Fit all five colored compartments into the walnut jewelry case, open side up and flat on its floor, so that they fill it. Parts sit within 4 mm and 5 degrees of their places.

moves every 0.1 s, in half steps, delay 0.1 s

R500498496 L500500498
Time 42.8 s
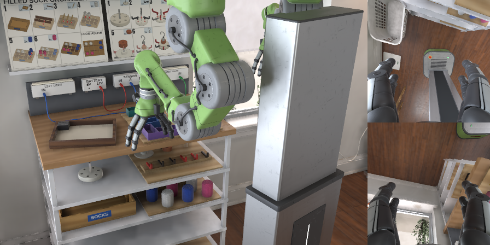C523 R595633718500600500421500438126t518426647i518574647m482574647r482426647e589579641 L472648564500600500578500562126t518574647i518426647m482426647r482574647e509602498

B503499498
R500496496 B511496492
B522492484
L498500502 B533487476
B542483469
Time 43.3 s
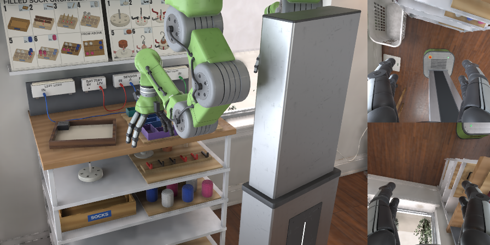C523 R601631722500600500419500441126t518426647i518574647m482574647r482426647e592578648 L472647574500600500581500559126t518574647i518426647m482426647r482574647e505602508

B548480464
B552479461
B553479461
B552479462
L501498492 B547481465
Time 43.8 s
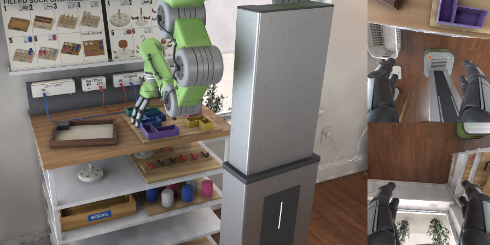C523 R620633744500600499412500453126t518426647i518574647m482574647r482426647e602579669 L473648614500600499588500547126t518574647i518426647m482426647r482574647e498602542

B540484470
B531488476
B521492484
hold
hold
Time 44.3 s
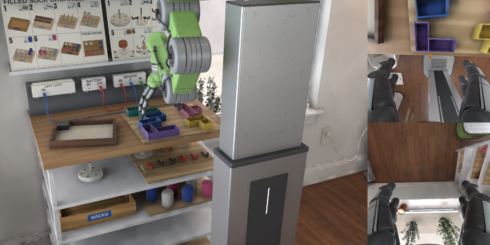C523 R633633754500600499409499459126t518426647i518574647m482574647r482426647e609579680 L477648635500600499591500541126t518574647i518426647m482426647r482574647e495602561

hold
hold
hold
hold
hold
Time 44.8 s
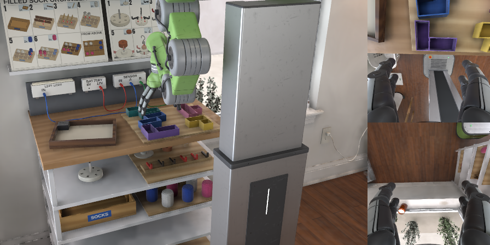C523 R633633752500600500409500459126t518426647i518574647m482574647r482426647e609578680 L476648633500600500591500541126t518574647i518426647m482426647r482574647e495602561

hold
hold
hold
hold
Lt500511495i500489495m500503500r500497500
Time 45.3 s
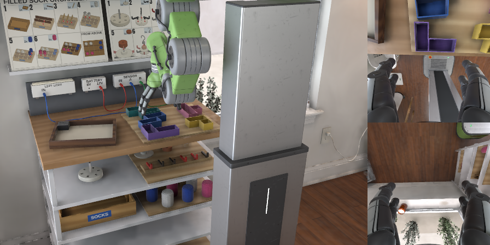C523 R633633753500600500409500459126t518426647i518574647m482574647r482426647e609579680 L476648633500600500591500541126t518574647i518426647m482426647r482574647e495602561

Lt500522487i500481490m500514504r500486504
Lt500522485i500481489m500521505r500479505
Li500482487m500521504r500479504
Li500486489m500521503r500479503
Lm500521501r500479501
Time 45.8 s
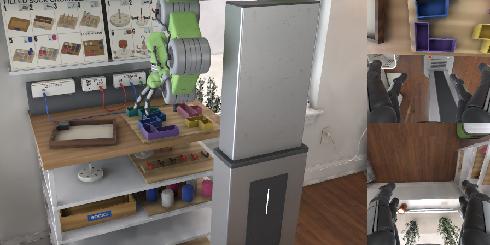C523 R633633753500600500409500459126t518426647i518574647m482574647r482426647e609579680 L476648634500600500591500541126t518598631i518401632m482450652r482550652e495602561

Lm500521500r500479500
Lm500518499r500482499
Lm500513498r500487498
Lm500509497r500491497
Lm500507497r500493497
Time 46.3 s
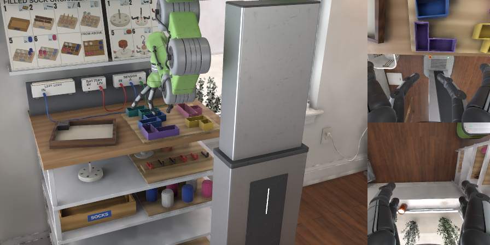C523 R633633753500600500409500459126t518426647i518574647m482574647r482426647e609579680 L476648634500600500591500541126t518598631i518396628m482476650r482524650e495602561

Lm500506497r500494497
hold
Lm500503498r500497498
hold
L498498496
hold
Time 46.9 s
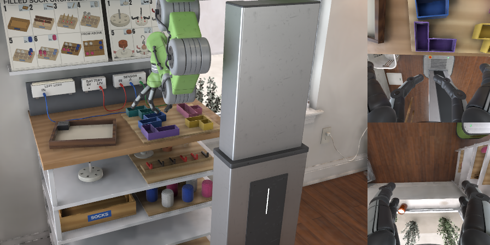C523 R633633753500600500409500459126t518426647i518574647m482574647r482426647e609579680 L476648634500600500591500541126t518598631i518396628m482482646r482518646e495602561

hold
L500500496
hold
L498502502502500502500
L495504513506500501500
L489510529511500505500
L483518544517500506500
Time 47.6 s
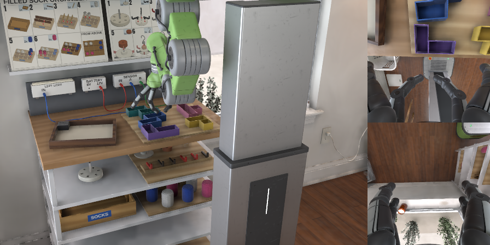C523 R633633753500600500409500459126t518426647i518574647m482574647r482426647e609579680 L475649637499600503591500541126t518598631i518396628m482482646r482518646e495604562

L482524550519500508500
L483530548519500508500
L488530536515500506500
L492526519511500505500
L497516506
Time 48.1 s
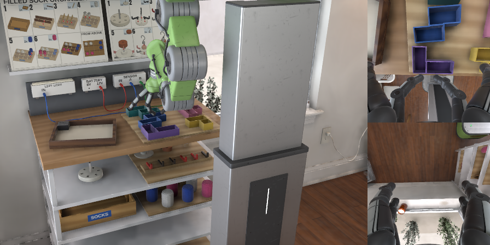C523 R633633753500600500409500459126t518426647i518574647m482574647r482426647e609579680 L472656648493599515591500541126t518598631i518396628m482482646r482518646e494610564

L500508498
L500502496502500500500
hold
hold
L494512497
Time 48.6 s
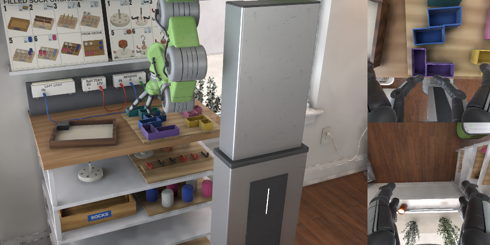C523 R633633753500600500409500459126t518426647i518574647m482574647r482426647e609579680 L472657648493598517591500541126t518598631i518396628m482482646r482518646e495611564

L489528495
L487550493
L487562493
L493564495
L498554496
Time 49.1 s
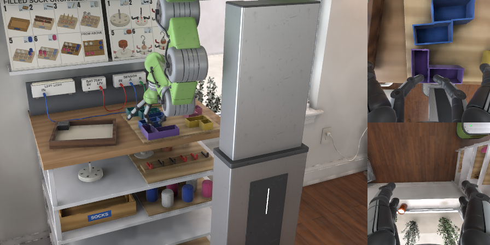C523 R633633753500600500409500459126t518426647i518574647m482574647r482426647e609579680 L469669647493598516591500541126t518598631i518396628m482482646r482518646e495614563

L498536496
L498520496
L500508498
hold
hold
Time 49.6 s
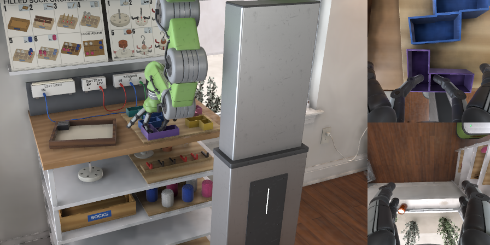C523 R633633753500600500409500459126t518426647i518574647m482574647r482426647e609579680 L469675647493598517591500541126t518598631i518396628m482482646r482518646e495616562

hold
Lm500513498r500487498
hold
Lm500511498
Lr500493498
Lm500508497r500490497
Lm500512496r500487495
Lm500515494r500485493
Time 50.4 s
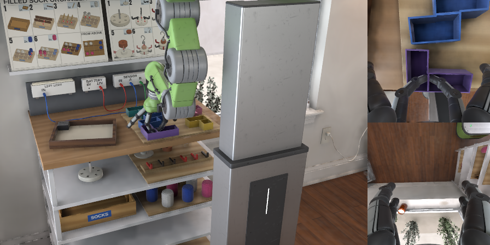C523 R633633753500600500409500459126t518426647i518574647m482574647r482426647e609579680 L469675647493598517591500541126t518598631i518396628m482492646r482507646e495616562

Lm500516493r500483492
Lm500517491r500482490
Lm500518491r500482491
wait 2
L498484498
L498468498
L500446498
L500434496
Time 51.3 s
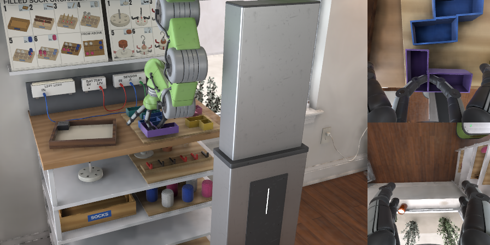C523 R633633753500600500409500459126t518426647i518574647m482574647r482426647e609579680 L469669647493598517591500541126t518598631i518396628m482492646r482507646e495614562

L500438498
L498454498
L500476498
hold
hold
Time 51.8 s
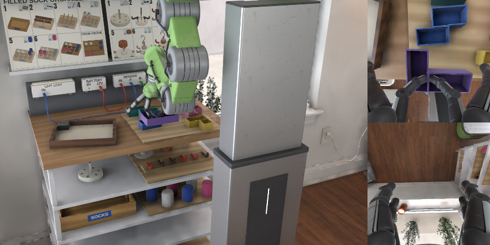C523 R633633753500600500409500459126t518426647i518574647m482574647r482426647e609579680 L469659647493598517591500541126t518598631i518396628m482492646r482507646e495612563

hold
L492498497500492500500
L486496500500484500500
L480496500500478500500
L476498503500472500500
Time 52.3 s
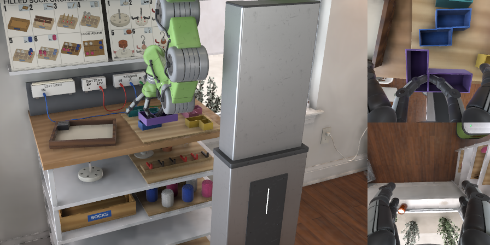C523 R633633753500600500409500459126t518426647i518574647m482574647r482426647e609579680 L467659648491598516587500549126t518598631i518396628m482492646r482507646e494612565

L472500503500466500500
L468498504500462500500
L466498502502460500500
L466496502502458502500
L468498502500460502500
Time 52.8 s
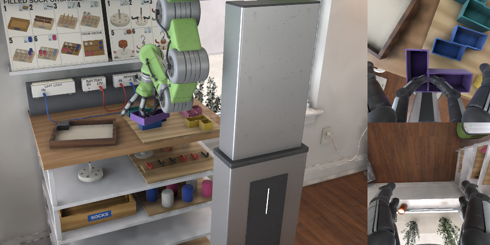C523 R633633753500600500409500459126t518426647i518574647m482574647r482426647e609579680 L459659649486598513566499575126t518598631i518396628m482492646r482507646e493613569

L468498502500460500500
L466498504500460500500
L466498502500460500500
L468498502500460500500
L468498502500460502500
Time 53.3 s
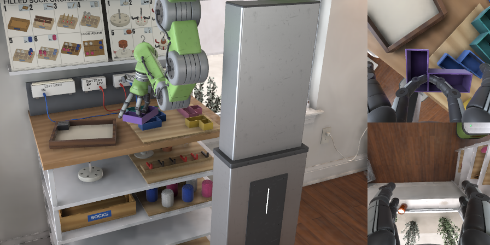C523 R633633753500600500409500459126t518426647i518574647m482574647r482426647e609579680 L451659650483598507536500593126t518598631i518396628m482492646r482507646e490613575

L470498501500458502500
L470500501502460500500
L470500501502460500500
L470498501500460500500
L470498501500460500500
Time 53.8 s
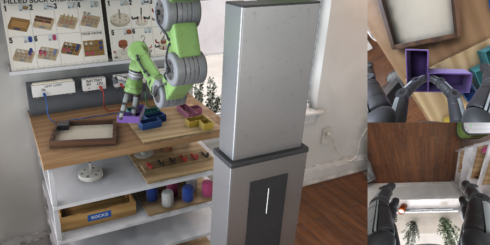C523 R633633753500600500409500459126t518426647i518574647m482574647r482426647e609579680 L443659651481598500500500600126t518598631i518396628m482492646r482507646e487613582

L470498501500460502500
L470500501500460502500
L472500501500460500500
L472498503502460500500
L472498501500460500500
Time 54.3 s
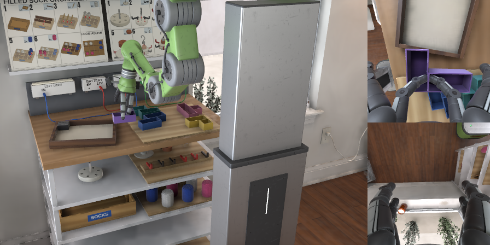C523 R633633753500600500409500459126t518426647i518574647m482574647r482426647e609579680 L436659652482598494465499594126t518598631i518396628m482492646r482507646e482612588

L472500501500460500500
L472500503500460502500
L474500503500460502500
L474498503502460502500
L474500503502460500500
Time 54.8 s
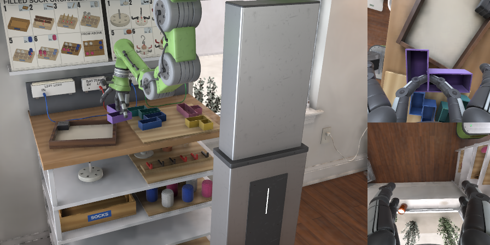C523 R633633753500600500409500459126t518426647i518574647m482574647r482426647e609579680 L429659653485598487434499575126t518598631i518396628m482492646r482507646e477610594

L474500503500460500500
L472500503500460500500
L474502503500460500500
L474500505502460500500
L474502503500460500500
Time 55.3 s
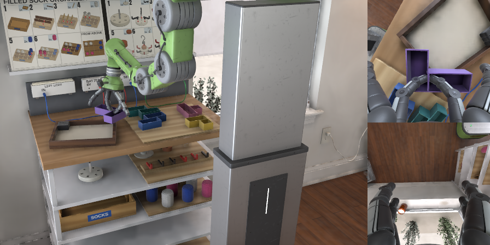C523 R633633753500600500409500459126t518426647i518574647m482574647r482426647e609579680 L423660654490598483412499547126t518598631i518396628m482492646r482507646e471608601

L474500505500460502500
L476502505500460502500
L476502505502460500500
L476504505502460500500
L476504505500462500500
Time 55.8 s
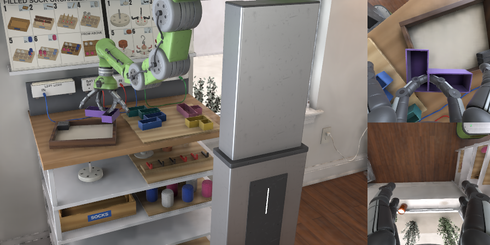C523 R633633753500600500409500459126t518426647i518574647m482574647r482426647e609579680 L417661656497598480401499512126t518598631i518396628m482492646r482507646e464605606

L478504505500464500500
L480504504500470500500
L484506504502478502500
L490506501502484502500
L494506499502490500500
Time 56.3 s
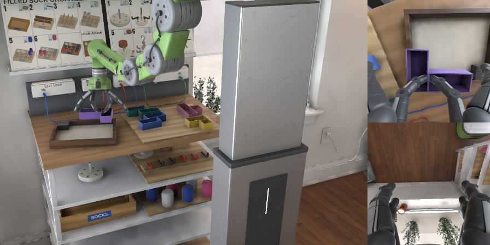C523 R633633753500600500409500459126t518426647i518574647m482574647r482426647e609579680 L413663658501598480401499488126t518598631i518396628m482492646r482507646e460603609

hold
L500502496500498500500
hold
hold
L500504498
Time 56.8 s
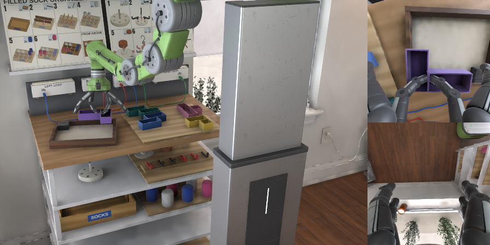C523 R633633753500600500409500459126t518426647i518574647m482574647r482426647e609579680 L412664658502598480401499485126t518598631i518396628m482492646r482507646e459603610

L502512498
L502516498
L500516496
L498516496
L500520496
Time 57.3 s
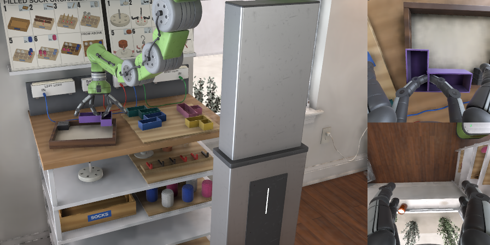C523 R633633753500600500409500459126t518426647i518574647m482574647r482426647e609579680 L412668658502598480401499485126t518598631i518396628m482492646r482507646e459604610

L502524500
L504524500
L502522502
L502518500
L500512500
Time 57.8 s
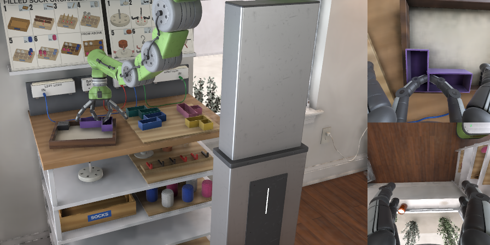C523 R633633753500600500409500459126t518426647i518574647m482574647r482426647e609579680 L413674659502598480401499485126t518598631i518396628m482492646r482507646e459605610

L500506496
hold
L500500496
hold
hold
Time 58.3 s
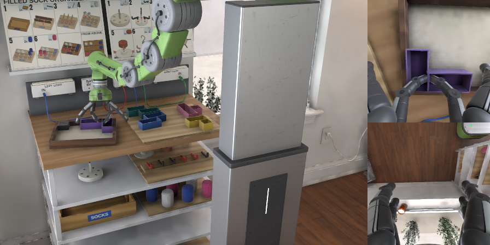C523 R633633753500600500409500459126t518426647i518574647m482574647r482426647e609579680 L413675659502598480401499485126t518598631i518396628m482492646r482507646e459605610

Lm500490500r500510500
Lm500492499r500508499
Lm500492498r500508498
Lm500491500r500509500
Lm500495501r500505501
Lm500498502r500502502
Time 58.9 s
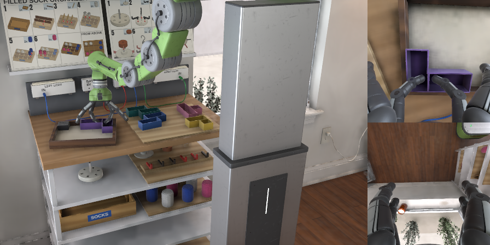C523 R633633753500600500409500459126t518426647i518574647m482574647r482426647e609579680 L413675659502598480401499485126t518598631i518396628m482482644r482517644e459605610

hold
Lr500499501
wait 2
L500486498
L504472498
L518460498500506498500
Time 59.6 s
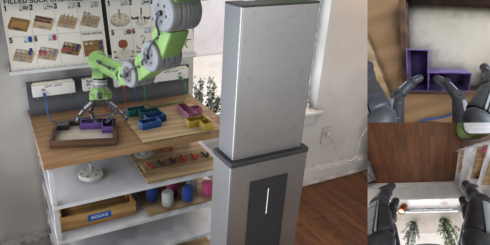C523 R633633753500600500409500459126t518426647i518574647m482574647r482426647e609579680 L413672659502598480401499485126t518598631i518396628m482482646r482518646e459605610

L538458498500514498500
L566462500500526500500
L595472503500534500500
L611482503500538498500
L613486505500540498500
